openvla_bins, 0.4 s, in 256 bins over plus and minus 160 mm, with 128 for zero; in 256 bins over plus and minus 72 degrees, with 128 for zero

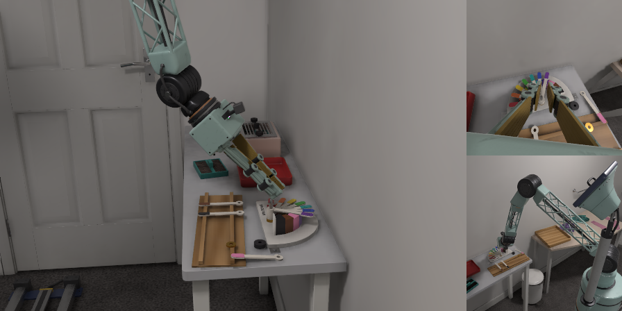R 99 77 1332, 68 73 12, -28 40 -87, 18. Base. Camera 649, -2 -94 -35

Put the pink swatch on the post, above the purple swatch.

120 129 91 140 108 144 25 128 128 128
